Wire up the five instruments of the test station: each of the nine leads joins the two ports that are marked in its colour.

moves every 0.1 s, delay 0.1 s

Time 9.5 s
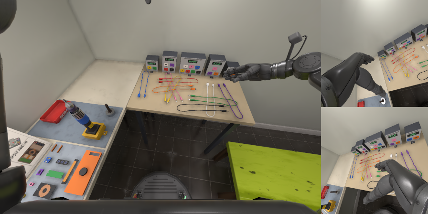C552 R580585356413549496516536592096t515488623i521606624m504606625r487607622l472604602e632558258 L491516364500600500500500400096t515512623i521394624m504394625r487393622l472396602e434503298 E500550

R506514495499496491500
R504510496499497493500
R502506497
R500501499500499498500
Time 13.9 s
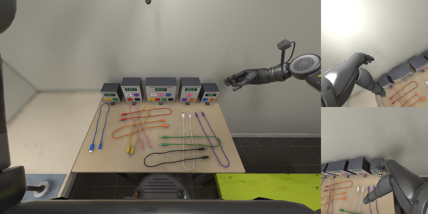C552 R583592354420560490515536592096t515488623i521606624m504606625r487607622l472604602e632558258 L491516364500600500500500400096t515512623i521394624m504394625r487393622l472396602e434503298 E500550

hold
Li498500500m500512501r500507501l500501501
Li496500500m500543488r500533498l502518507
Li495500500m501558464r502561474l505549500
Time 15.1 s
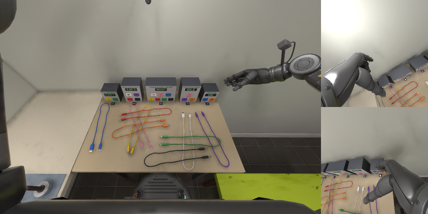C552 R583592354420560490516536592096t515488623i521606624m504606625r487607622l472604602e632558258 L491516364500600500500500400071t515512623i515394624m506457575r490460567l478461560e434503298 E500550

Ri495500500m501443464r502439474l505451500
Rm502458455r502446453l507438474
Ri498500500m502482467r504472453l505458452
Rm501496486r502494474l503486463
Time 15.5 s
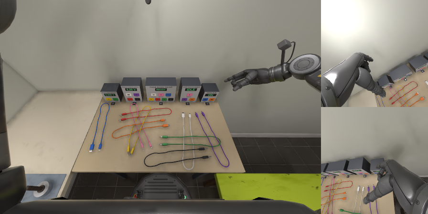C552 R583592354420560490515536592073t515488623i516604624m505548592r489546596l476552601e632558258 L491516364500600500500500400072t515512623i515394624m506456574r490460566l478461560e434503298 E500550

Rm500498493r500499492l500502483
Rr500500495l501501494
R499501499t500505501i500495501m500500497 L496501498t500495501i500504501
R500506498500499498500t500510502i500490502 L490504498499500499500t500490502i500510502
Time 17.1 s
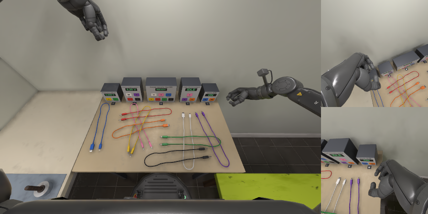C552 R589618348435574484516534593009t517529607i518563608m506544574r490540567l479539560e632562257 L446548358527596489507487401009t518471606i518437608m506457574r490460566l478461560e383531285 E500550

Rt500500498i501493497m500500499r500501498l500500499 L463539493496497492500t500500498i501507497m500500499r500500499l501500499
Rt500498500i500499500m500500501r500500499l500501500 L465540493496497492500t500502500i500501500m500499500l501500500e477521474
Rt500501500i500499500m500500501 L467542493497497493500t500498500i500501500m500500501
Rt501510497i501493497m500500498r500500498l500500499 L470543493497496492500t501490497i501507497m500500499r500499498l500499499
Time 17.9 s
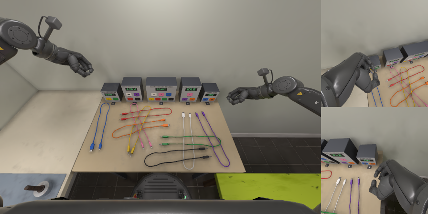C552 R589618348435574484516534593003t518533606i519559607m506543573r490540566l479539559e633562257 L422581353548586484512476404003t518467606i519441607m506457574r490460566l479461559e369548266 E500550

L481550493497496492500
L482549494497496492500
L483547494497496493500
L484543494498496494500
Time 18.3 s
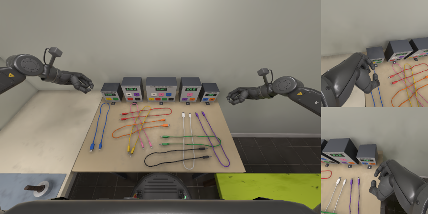C552 R589618348435574484516534593004t518533607i518561608m506543574r490540566l479539560e633562257 L413604351559579483514469406004t517467607i518439608m506457574r490460566l479461560e366556259 E500550

L488534495499497495500e499505496
L492522497499497497500
L495511498499498498500
L499505498
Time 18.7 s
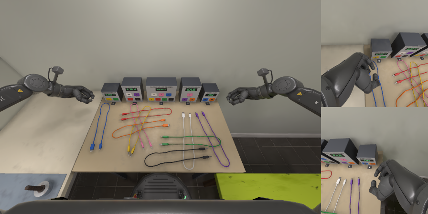C552 R589618349435574484516534593004t518533607i518561608m506543574r490540566l479539560e633562257 L409617349565574484516466407004t517467607i518439608m506457574r490460566l479461560e366558258 E500550

hold
hold
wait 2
R501499500 L500498500
hold
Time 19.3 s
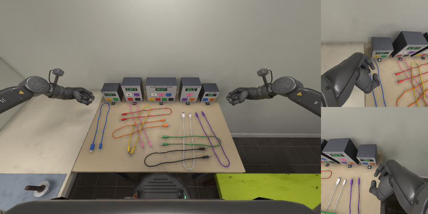C552 R589618349435574484516534593004t518533607i518561608m506543574r490540566l479539560e633562257 L409618349566574484516466408004t517467607i518439608m506457574r490460566l479461560e366558258 E500550

R501500500
hold
L500499499
hold
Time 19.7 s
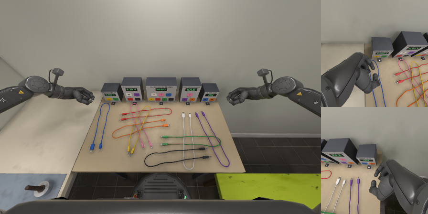C552 R590618349435574484516534593004t518533607i518561608m506543574r490540566l479539560e633562257 L409618349565574484516466407004t517467607i518439608m506457574r490460566l479461560e366558258 E500550

R499499499500501500500
R496499498500504499500
R491499497500508498500
R485498495501512497500
R480498493501516497500
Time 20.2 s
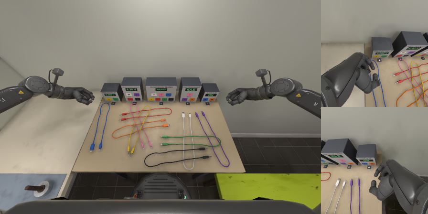C552 R587618348435575489524534591004t518533607i518561608m506543574r490540566l479539560e633561255 L409618349565574484516466408004t517467607i518439608m506457574r490460566l479461560e366558258 E500550

R477497492501518496500
R476497492500519496500
R477498492500518496500
R477498493500519497500
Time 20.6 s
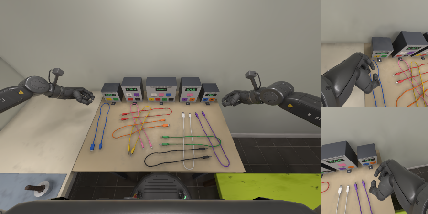C552 R579618346438579504545531584004t518533607i518561608m506543574r490540566l479539560e634560254 L409618349566574484516466407004t517467607i518439608m506457574r490460566l479461560e366558258 E500550

R476498494500519496500
R477497494499519496500e492504522
R477498494499519496500e490506526
R477498494499519497500
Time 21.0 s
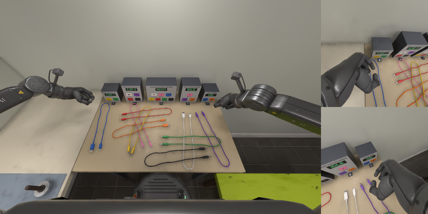C552 R569617344446582519568528568004t518533607i518561608m506543574r490540566l479539560e632562260 L409618349565574484516466407004t517467607i518439608m506457574r490460566l479461560e366558258 E500550

R476499493498519497500
R477498494498519497500
R477498494498519497500
R477499494497519497500
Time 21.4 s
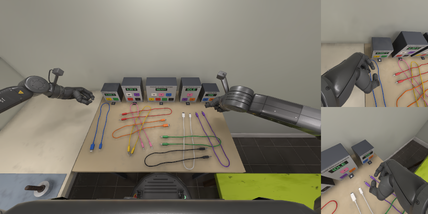C552 R560617342457585531585526547004t518533607i518561608m506543574r490540566l479539560e625566273 L409618349566574484516466407004t517467607i518439608m506457574r490460566l479461560e366558258 E500550

R477500494497519496500
R477501494497519497500
R477502494497518497500e465503534
R477503494497518497500e464497533
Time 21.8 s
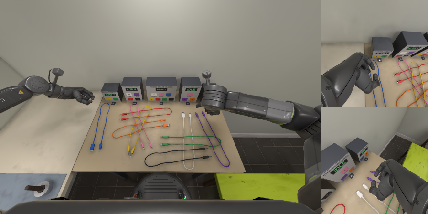C552 R551617339471588538595523520004t518533607i518561608m506543574r490540566l479539560e612571288 L409618349566574484516466408004t517467607i518439608m506457574r490460566l479461560e366558258 E500550

R477503494496519498500e463494531
R477504494496519499500e464489528
R478503494496519498500e463483526
R478504494496518498500e465484522
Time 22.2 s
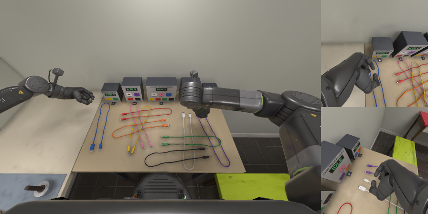C552 R540619337486591540598520490004t518533607i518561608m506543574r490540566l479539560e593567303 L409618349566574484516465408004t517467607i518439608m506457574r490460566l479461560e366558258 E500550

R478505494496518499500e465488518
R478507494496519500500e466492515
R479507495496519500500e468495512
R479508495496518500500e468497510
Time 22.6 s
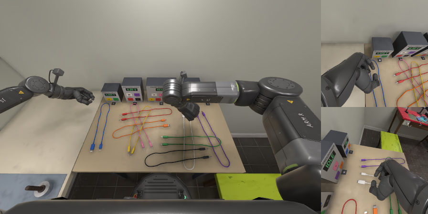C552 R531622335498593537591516462004t518533607i518561608m506543574r490540566l479539560e579563310 L409618349566574484516466408004t517467607i518439608m506457574r490460566l479461560e367558258 E500550

R478508495496518500500e469497508
R478508494496518501500e470497507
R478509494496518501500e472498505
R479509495496518501500e473498504 L501498499
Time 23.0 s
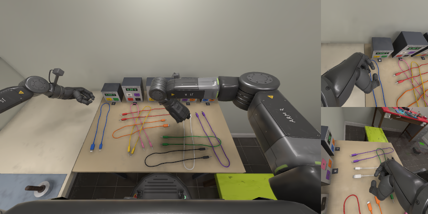C552 R522626332507595530578513439004t518533607i518561608m506543574r490540566l479539560e567562313 L409618349566574484516465408004t517467607i518439608m506457574r490460566l479461560e367558258 E500550

R479509495496519501500e473497503
R479510495496519502500e475499502
R479509495497518502500e479500500
R479509495497518503500e479501500
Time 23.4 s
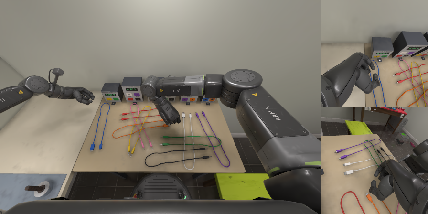C552 R513630330513597522558510419004t518533607i518561608m506543574r490540566l479539560e556562314 L409618349566574484516466408004t517467607i518439608m506457574r490460566l479461560e367558258 E500550

R479509495497518503500e481503499
R480509495497518503500e482508499
R480509495497519503500e485514498
R480509496498518503500e489520496
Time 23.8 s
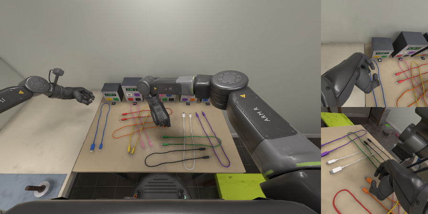C552 R504634328515598513534508406004t518533607i518561608m506543574r490540566l479539560e550565313 L409618349566574484516466408004t517467607i518439608m506457574r490460566l479461560e367558258 E500550

R483508496498515503500e492522495
R487506496498512502500e494518495
R492503497499509502500
R496502498500505501500
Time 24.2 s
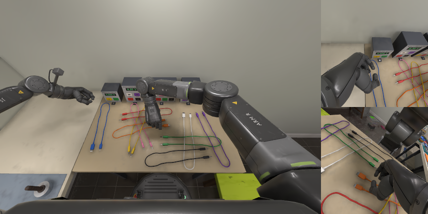C552 R497638327514599507513505401004t518533607i518561608m506543574r490540566l479539560e547572311 L409618349566574484516466408004t517467607i518439608m506457574r490460566l479461560e367558258 E500550

R499500499
hold
hold
R501499499
hold
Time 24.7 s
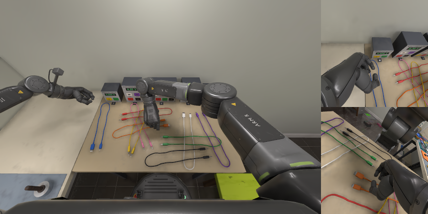C552 R496638326514599507510505401004t518533607i518561608m506543574r490540566l479539560e547572311 L409618349566574484516466408004t517467607i518439608m506457574r490460566l479461560e367558258 E500550

R502499499
hold
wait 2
R505502499
R509506500
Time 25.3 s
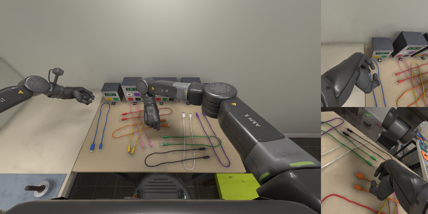C552 R496638326514599507510505401004t518533607i518561608m506543574r490540566l479539560e547572311 L409618349566574484516466408004t517467607i518439608m506457574r490460566l479461560e367558258 E500550

R513511500
R513514500
R510515500
R505513500
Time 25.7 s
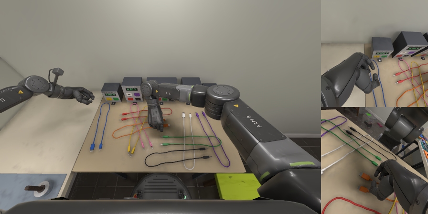C552 R501644327514599507510505401004t518533607i518561608m506543574r490540566l479539560e551575311 L409618349566574484516466408004t517467607i518439608m506457574r490460566l479461560e367558258 E500550

R502509499
R501505499
hold
R501500499t500499500
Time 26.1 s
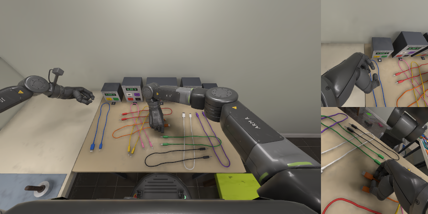C552 R501647327514599507511505401004t518533606i518561608m506543574r490540566l479539560e550576310 L409618349566574484516466408004t517467607i518439608m506457574r490460566l479461560e367558258 E500550

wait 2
Rt500503500i500498500
Rt500505500i501495500
hold
Ri500495500
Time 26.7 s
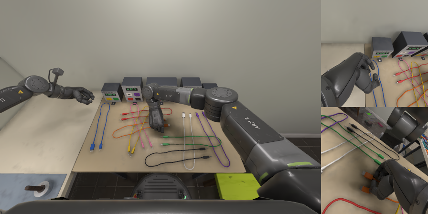C552 R501647327514599507511505401000t518536606i519558608m506543574r490540566l479539560e550576310 L409618349566574484516466408004t517467607i518439608m506457574r490460566l479461560e367558258 E500550

Ri500495500
Rt500501500i500495500
Rt500497500i500499500
Rt500504497i501494497m500500499r500500499l500500499
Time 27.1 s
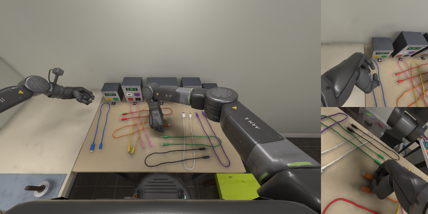C552 R501647327514599507510505401000t518537607i519554608m506543574r490540566l479539560e550576310 L409618349566574484516466408004t517467607i518439608m506457574r490460566l479461560e367558258 E500550

Rt501511494i502490494m500500497r500500497l501500497
Rt502513493i503488492m500500497
Ri502489493m500500497r500500497l501501497
Rt502513493i502488493m500500497r500500497l501500497
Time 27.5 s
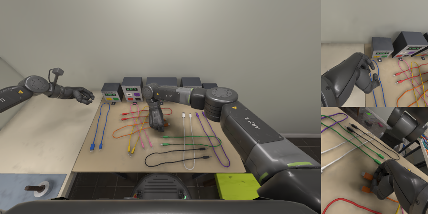C552 R502647327514599507510505401000t517537606i519552607m506543571r490540564l479539557e550576310 L409618349566574484516465408004t517467607i518439608m506457574r490460566l479461560e367558258 E500550

Rt502514492i503488492m500500497r500500497l500500498
Ri503487492m500500497r500500497l500500498
Ri503487491m500500497r500500497l500500498
R501496499
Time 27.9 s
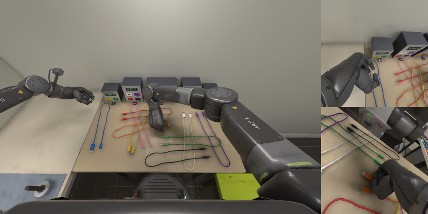C552 R501647327514599507510505401000t517537606i519552608m506543567r490540560l479539554e550576310 L409618349566574484516466408004t517467607i518439608m506457574r490460566l479461560e367558258 E500550

R501493499t502515491m500500497r500501498l500501498
R501487499
R501484499
R501484499m500501499r499501499l500501499
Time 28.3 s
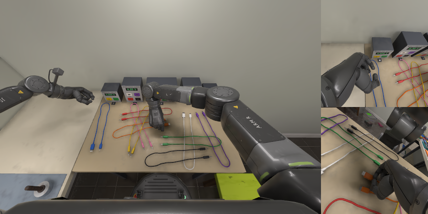C552 R502645327514599507510505401000t517537606i519552608m507544564r491540558l479540552e551575311 L409618349566574484516465408004t517467607i518439608m506457574r490460566l479461560e367558258 E500550

R501487499
hold
Rm500501499r500502499
hold
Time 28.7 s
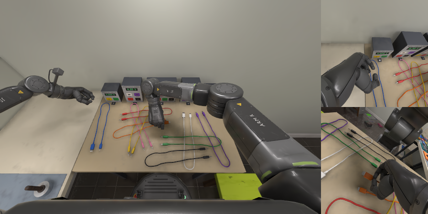C552 R501640327514599507511505401000t517537606i519552608m507544563r490541557l478541551e552572312 L409618349566574484516466408004t517467607i518439608m506457574r490460566l479461560e367558258 E500550

R501499499
R501498499500499500500 L502498499
R502494499501496499500 L508498499
R504489499503492498500 L517499499
R507479499505485496500 L533499499
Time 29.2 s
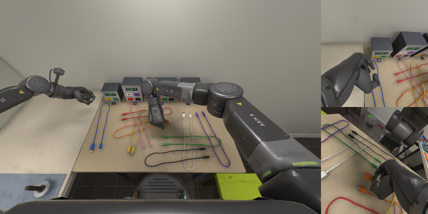C552 R502638327515599509516507402000t517537606i519552608m507545562r490543556l478541551e552571312 L412618349566574484516465408004t517467607i518439608m506457574r490460566l479461560e367558258 E500550

R510470499507478494500e499470505 L547499499
R511465498509474494500e499459506 L555498499
R512463498511473494500e499451505 L558499499
R511463497511473495500e502452502 L558499498
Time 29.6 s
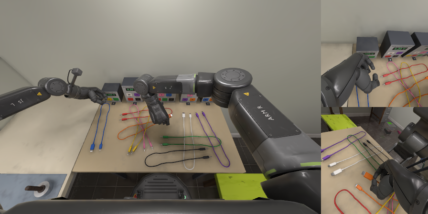C552 R506624327516595527550516415000t517538606i519552608m507545562r490543556l478541551e553555314 L433618349565574484516465408004t517467607i518439608m506457574r490460566l479461560e369558265 E500550

R510461497510472496500 L558498499
R506459497510472497500e504455496 L558499499
R502458498510473497500e500453493 L559499499
R498459498509475498500e500458492 L558499499
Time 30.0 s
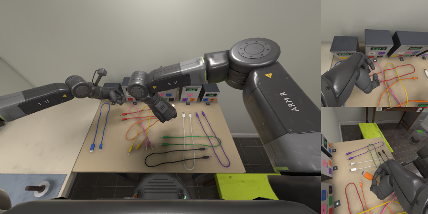C552 R508610328507589544577523441000t517538606i519552608m507545562r490543556l478541551e555542314 L454619349565574484516466407004t517467607i518439608m506457574r490460566l479461560e374560274 E500550

R495460497508475498500e500465491 L557500499
R492460497507476498500 L551498499
R489459497506477499500e499465487 L545498499
R487459497506478499500e499461484 L532498499
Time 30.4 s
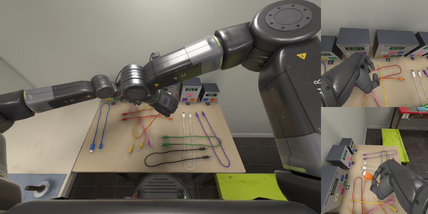C552 R504593327492584554593526475000t517538606i519552608m507545562r490543556l478541551e555525310 L477618349565574484516465407004t517467607i518439608m506457574r490460566l479461560e384561287 E500550

R486461497506479499500e501465484 L520499499
R486462497506479500500 L509499499
R487461498506479501500 L503499499
R487461498506478501500
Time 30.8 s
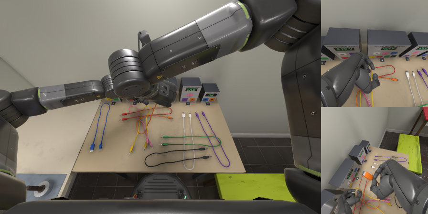C552 R497575326472578555596526511000t517538606i519552608m507545562r490543556l478541551e557509302 L484618349566574484516466408004t517467607i518439608m506457574r490460566l479461560e389563293 E500550

R487461498506479501500
R487461498506480502500
R487461498506482502500
R488461498506484502500
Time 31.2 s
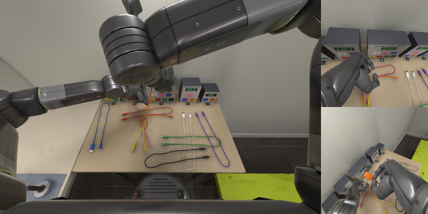C552 R491560326457574552589526538000t517538606i519552608m507545562r490543556l478541551e562504299 L484618349566574484516466408004t517467607i518439608m506457574r490460566l479461560e389563292 E500550

R488460499506485502500
R489461499506487502500
R489460498506489501500
R489460497505490501500e505488488
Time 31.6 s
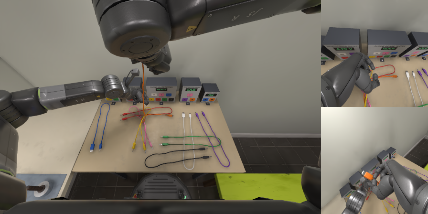C552 R485544326445569548579523557000t517538606i519552608m507545562r490543556l478541551e567500295 L484618349566574484516466408004t517467607i518439608m506457574r490460566l479461560e389563292 E500550

R489459498506491502500
R490460498506492502500
R490459497506493502500
R491459497506494502500
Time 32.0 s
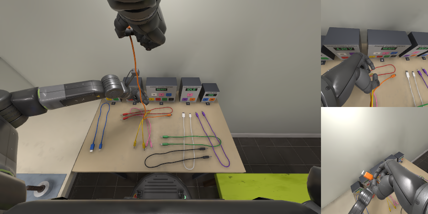C552 R479525325437563545569519569000t517538606i519552608m507545562r490543556l478541551e568494289 L484618349566574484516466408004t517467607i518439608m506457574r490460566l479461560e389563292 E500550

R491460498506495502500
R490459498506495501500
R490460498506496501500
R491459497507496502500
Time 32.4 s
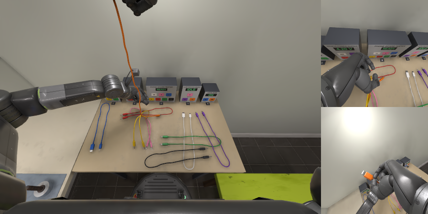C552 R474508325433559546564514575000t517538606i519552608m507545562r490543556l478541551e566490286 L484618349566574484516466408004t517467607i518439608m506457574r490460566l479461560e389563292 E500550

R492459497507496502500
R492459497506496502500
R491460498506496502500
R491459498506496503500
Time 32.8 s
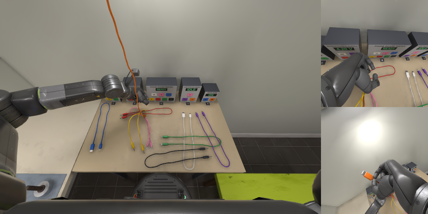C552 R470491324429553547559509580000t517538606i519552608m507545562r490543556l478541551e563487282 L484618349566574484516466408004t517467607i518439608m506457574r490460566l479461560e389563293 E500550

R491459498506496502500
R492459498506496502500
R492460497507496503500
R492463498506496503500
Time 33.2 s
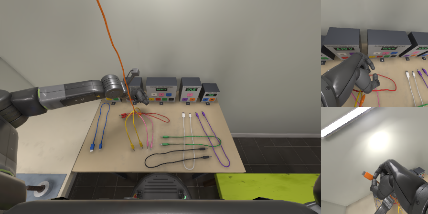C552 R465474324425547547554503584000t517538606i519552608m507545562r490543556l478541551e559484279 L484618349566574484516466408004t517467607i518439608m506457574r490460566l479461560e389563292 E500550

R494468498505496502500
R496477498503497502500
R499486498502499501500
R500493499
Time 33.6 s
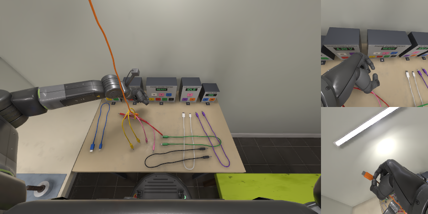C552 R463464324422543546551501586000t517538606i519552608m507545562r490543556l478541551e556483277 L484618349566574484516466408004t517467607i518439608m506457574r490460566l479461560e389563293 E500550

hold
R501499499501499501500
hold
hold
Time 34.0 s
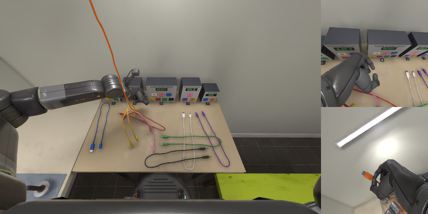C552 R463463324421542545550500587000t517538606i519552608m507545562r490543556l478541551e556483277 L484618349566574484516466408004t517467607i518439608m506457574r490460566l479461560e389563293 E500550

hold
hold
hold
hold
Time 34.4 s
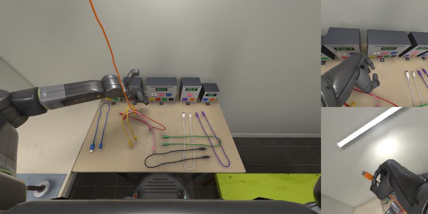C552 R463463324421542545550500587000t517538606i519552608m507545562r490543556l478541551e556483277 L484618349566574484516466407004t517467607i518439608m506457574r490460566l479461560e389563293 E500550

hold
hold
hold
hold
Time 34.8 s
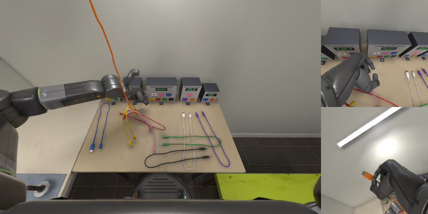C552 R463463324421542545550500587000t517538606i519552608m507545562r490543556l478541551e556483277 L484618349566574484516466408004t517467607i518439608m506457574r490460566l479461560e389563293 E500550

hold
Le500507498
Le500519495
Le501528493
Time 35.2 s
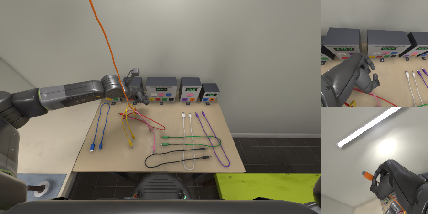C552 R463464324421542545550500587000t517538606i519552608m507545562r490543556l478541551e556483277 L484618349566574484516466408004t517467607i518439608m506457574r490460566l479461560e389566292 E500550

Le502530493
Le504530493
Le505529493
R502498498 Le507529492
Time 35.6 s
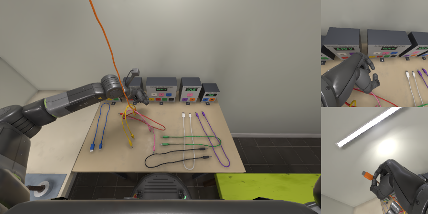C552 R463464324421542545550500587000t517538606i519552608m507545562r490543556l478541551e556483277 L484618349565574484516465408004t517467607i518439608m506457574r490460566l479461560e390575289 E500550

Le509529492
Le511530492
Le513530492
Le516530491
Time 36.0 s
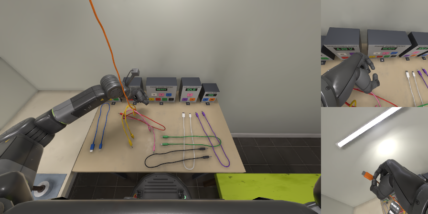C552 R463463324421542545550500587000t517538606i519552608m507545562r490543556l478541551e556483277 L484618349566574484516465408004t517467607i518439608m506457574r490460566l479461560e394588286 E500550

Le517528491
L495498499
L486497500500500501500e495503493
L471493501e483494490
